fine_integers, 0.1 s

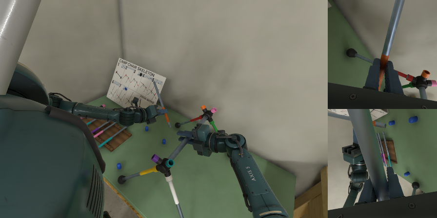R 485 52 215, -17 88 -44, 8 -43 -90, 18. L 560 232 185, 96 -9 -28, 17 -59 79, 11. Base. Camera 121 -186 677, 57 55 -61, 74 -67 8
48500,5177,21457,-20156,-1958,1234,1826,55968,23217,18534,19214,8921,13820,1112,0,0,0

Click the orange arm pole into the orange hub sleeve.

48450,5071,20562,-20186,-1936,1263,16,58101,22388,19389,17637,9277,14762,0,-8,1,1
